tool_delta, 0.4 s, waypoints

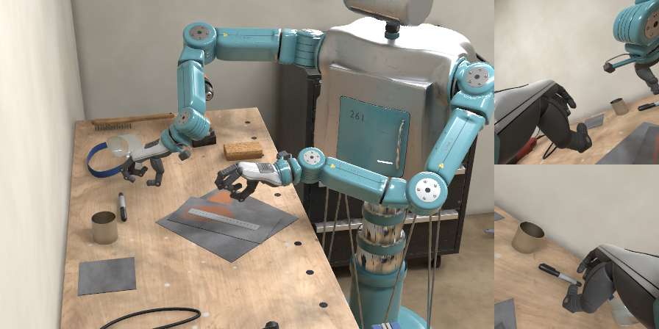R -284 955 1666, -20 98 -4, -98 -20 8, 17, tips 17 24 106, 17 69 108, 6 43 74. L -61 895 1517, -74 67 -7, 58 70 42, 22, tips 16 -19 107, 17 -70 108, 6 -43 75. Camera 1908, 0 47 88, 100 0 0

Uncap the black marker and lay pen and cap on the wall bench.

R494532515504500472499t500500501i500500500m500500499 L500500500500500500497t501495499i500501500m500499500
